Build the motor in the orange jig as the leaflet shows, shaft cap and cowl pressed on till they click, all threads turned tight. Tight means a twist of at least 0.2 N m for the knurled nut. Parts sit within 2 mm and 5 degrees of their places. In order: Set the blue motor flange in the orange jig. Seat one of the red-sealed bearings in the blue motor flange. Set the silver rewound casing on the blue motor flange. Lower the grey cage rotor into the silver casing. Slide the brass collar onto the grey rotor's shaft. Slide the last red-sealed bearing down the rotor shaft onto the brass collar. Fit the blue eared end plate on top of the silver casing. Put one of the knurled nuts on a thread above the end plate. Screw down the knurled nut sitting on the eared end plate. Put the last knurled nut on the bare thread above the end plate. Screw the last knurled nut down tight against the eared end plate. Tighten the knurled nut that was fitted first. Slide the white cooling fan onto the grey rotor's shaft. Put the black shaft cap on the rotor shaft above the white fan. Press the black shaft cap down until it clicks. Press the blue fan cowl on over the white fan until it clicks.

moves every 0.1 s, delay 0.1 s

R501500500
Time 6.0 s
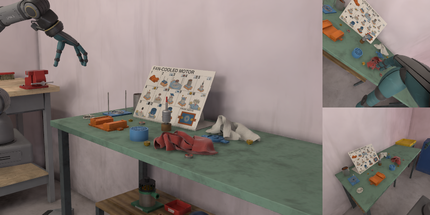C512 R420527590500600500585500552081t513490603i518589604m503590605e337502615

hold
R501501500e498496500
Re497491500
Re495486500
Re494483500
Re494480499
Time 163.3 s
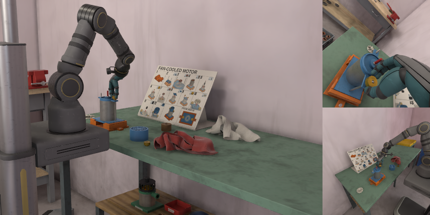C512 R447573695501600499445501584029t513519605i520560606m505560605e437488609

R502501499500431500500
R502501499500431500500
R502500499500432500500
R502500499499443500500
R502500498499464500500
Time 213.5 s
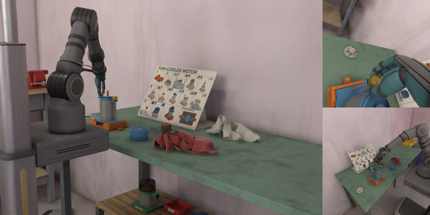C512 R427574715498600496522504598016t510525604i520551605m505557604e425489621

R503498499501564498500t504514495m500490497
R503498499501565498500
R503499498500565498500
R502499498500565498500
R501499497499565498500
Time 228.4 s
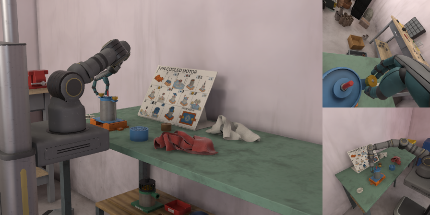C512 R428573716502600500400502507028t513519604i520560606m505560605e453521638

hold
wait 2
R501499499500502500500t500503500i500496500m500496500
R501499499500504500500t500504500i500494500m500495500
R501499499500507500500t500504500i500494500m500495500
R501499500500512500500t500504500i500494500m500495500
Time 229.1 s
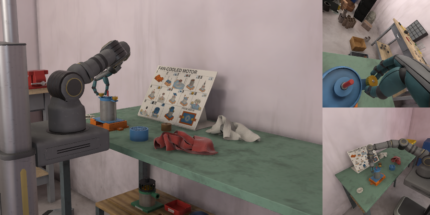C512 R428573715502600500400502506023t513521604i520557606m505557606e453521639

R501499500500528500500t500502499i500498499m500498499e512482478
R501499500500545500500t501508498i499496498m500496498
R501499499500557500500t501514496i499493498m500493497
R501499499500562500500t501516496i498492498m500493497
R501500499501564500500i498491498m500492497
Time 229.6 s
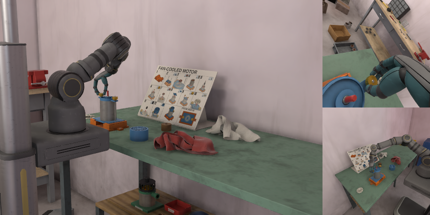C512 R428573715502600498413503550019t513523604i520554605m505555605e456511629

R501500499501563500500t502515495
R501501499501561500500
R502500499501558500500
R502499499501557500500
R502499499501556500500
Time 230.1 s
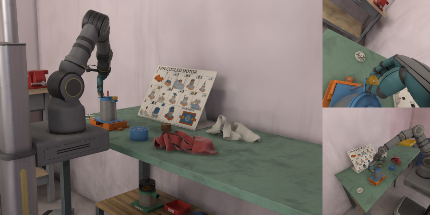C512 R428574715500600497487503599018t512524604i520554606m506555605e435492621

R502498499501557500500
R502498499500559499500
R502498499500562498500
R502499499500564498500
R502499499500565498500
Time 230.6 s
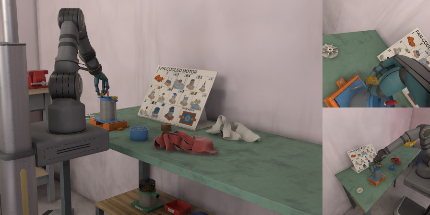C512 R428573715496600498566504575018t513525604i520555606m506556605e414490624

R502499499500564498500
R502499499500564498500
R501499498500563499500
R500499498500554500500
R500499498499534500500
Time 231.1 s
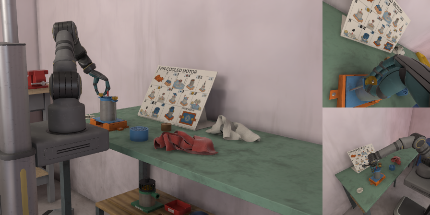C512 R428573716498600501599502489018t514523604i520553606m506554605e406503640

hold
hold
hold
hold
R500499498500497500500t500509498i500495499m499496499
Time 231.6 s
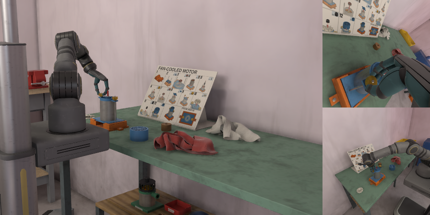C512 R428573716498600501592502460018t514523604i520553606m506554605e406511646

R500499498500491500500t500501500i500499500m500499500
R501499499500473500500t500499500i500501500m500501500
R501499499500455500500t500499500i499502500m500502500
R501499499500441501500t500499500i499502500m500503500
R500499499500436501500t500498500i500503500m500503500
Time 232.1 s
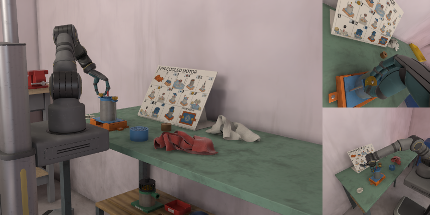C512 R429573716498600500600502493023t514520604i520555606m506556605e406505641

R499500499500435500500t499497500i500503500m500503500
R499500499500435500500
R499500499500436500500t499500500i500503500
R500500499500436501500
R500500499500439501500i500501499
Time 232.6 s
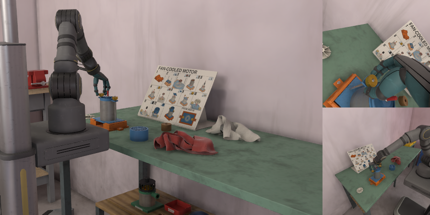C512 R428574715498600497563503577029t513518604i520559606m506559605e412491625

R502499500501441500500
R502499501501442500500e562508494
R502498501501441501500
R501496501501440502500
R502494501501438503500
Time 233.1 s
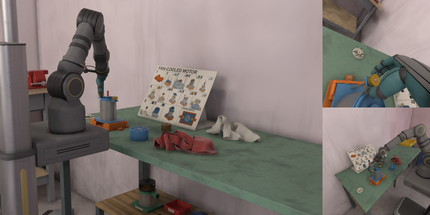C512 R428575715502600496480505598028t514519604i520560605m506560606e433491621

R503495501501436503500
R503496501500436503500
R502498500500436502500
R502500499500436502500
R501501499500449501500
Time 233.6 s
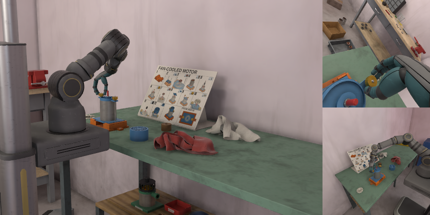C512 R428573716503600499409503542028t513519604i520560605m506559606e455511629

R501501498500470501500
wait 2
R501499499
hold
Rt500503500i500498500m500496500
R501499500500502500500t500505500i500496500m500494500
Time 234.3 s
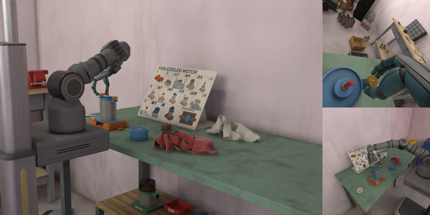C512 R428573715502600500400502507028t513519604i520560605m506559606e453521638

R501499500500504500500i500496500m500494500
R501499499500507500500t499504500i500496500m500499499
R501500499500514500500t499499500i500496500
R500499499500530500500t500501500i501500500m500497499
R500499499500546500500t501508498i500498499m499493498
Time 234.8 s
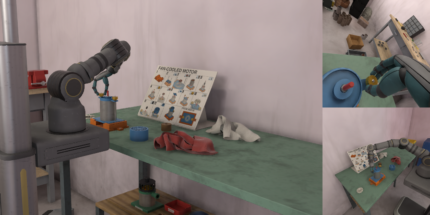C512 R428573715502600500401502515021t513522605i520555605m506556605e454519637

R501499499500557500500t502513497i499496499m499492498
R501500499500561500500t502514496i499495499
R501500499500562500500t502515496i499494499m500493498
R500501499500562500500t502516495i499493498m500492497
R500501499501560500500
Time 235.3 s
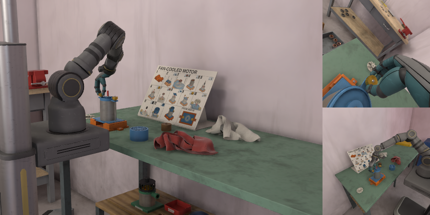C512 R428573716502600497440503580018t512524604i520555605m505554605e450501623

R501500499501557500500
R501499499501555500500t503515495
R501499499501555500500
R501498499501557499500
R501498500501559499500
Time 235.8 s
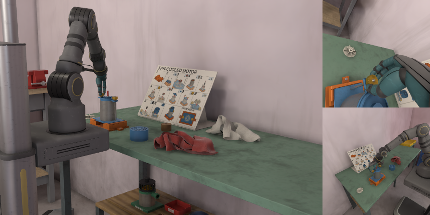C512 R428574715498600497521503598017t513525604i520555605m505554605e424489621

R501498500501561498500
R501498500500563498500
R501498500500564498500
R501499500500563498500
R501499499500563499500
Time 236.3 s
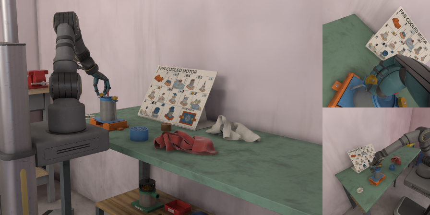C512 R428573715497600499590503544018t514524604i520555605m505554605e409494630

R501499499500563499500
R501499499500551499500
R501499499500531499500t500515495m500494498
R501498499500514500500
hold
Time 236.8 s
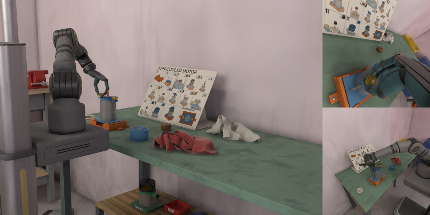C512 R428574716498600501594502466018t514524604i520554605m505554605e405509644

R501499499
hold
R501499499500499500500t501512497i499495498m500495498
R501499499500497500500t500504499i500498499m500498499
R501499499500491500500t500499500i500501500m500501500
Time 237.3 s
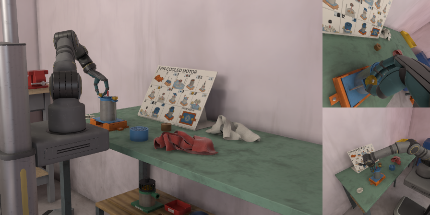C512 R428574716498600501593502463018t513523604i520554605m505554605e405511645

R501499499500474500500t500499500i500501500
R501499500500456500500t500499500i500502500m500502500e505464471
R501499499500443500500t500498500i500503500m500503500
R501499499500438500500t500498500m500503500
R500499499500436501500
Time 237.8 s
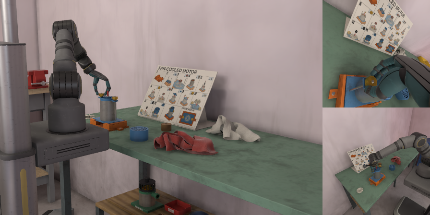C512 R429573716498600500599502514025t514520604i520557605m505557605e406500637

R499500499499436501500i500501500
R500500499500436500500t499500500m500502500
R500500499500437500500i500501500
R500500500500439501500
R501499500500442501500
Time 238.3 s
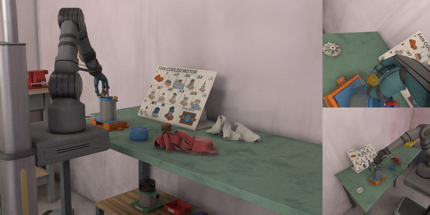C512 R428574715499600497546503589027t513519604i520559605m505560605e415489623

R502499501501443501500
R502498501501442501500
R502496502501440502500
R502495502501438503500
R503495501501437503500t498499500
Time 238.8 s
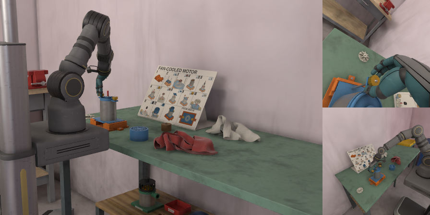C512 R428574715503600496462505592027t514520604i520559605m505560605e439493622

R503496501501436503500
R503498500500436503500
R502500500500437502500
R502501499500450501500
R501501498500470501500
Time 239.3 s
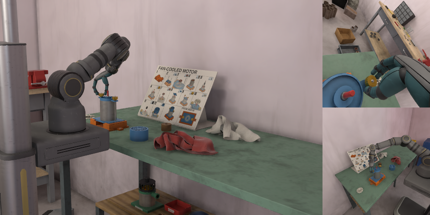C512 R428573716502600500403502524028t513519604i520559605m505560605e454514633

hold
hold
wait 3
Rm500499500
R500499499500502499500t500505500i500496500m500494500
R500499499500504499500
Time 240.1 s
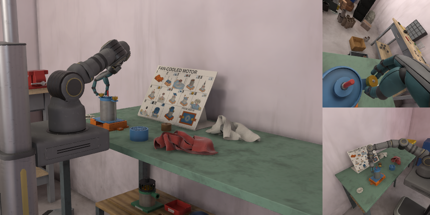C512 R428574715502600500400502507028t513519604i520559605m505560605e452521639

R501499499500507500500i500496500m500494500
R501500499500512500500t500499500i500496500m500499499
R501500500500528500500i500496500
R501499500500545500500t500501500i499501500m500498499e509468467
R501499499500557500500t501508498i499499499m500495499
